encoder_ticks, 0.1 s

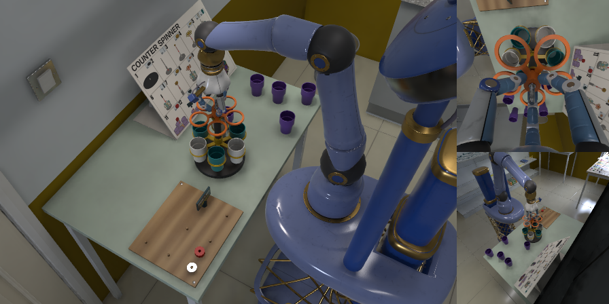R joints -8 9 -12 106 2 66 29, 453 -27 244, -1 -1 -100, 83 -56 -1, 21, tips 0 -19 146, 15 9 146, -17 9 146. Torso joints 529. Base. Camera -34 688 1156, 32 -52 -79, -86 -50 -2
1962,2150,1906,3251,2067,2800,2373,21,0,-19,146,15,9,146,-17,9,146,529,0,0,2048

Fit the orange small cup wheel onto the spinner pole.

1962,2150,1906,3251,2066,2800,2374,8,0,-19,146,14,8,146,-15,8,146,529,0,0,2048
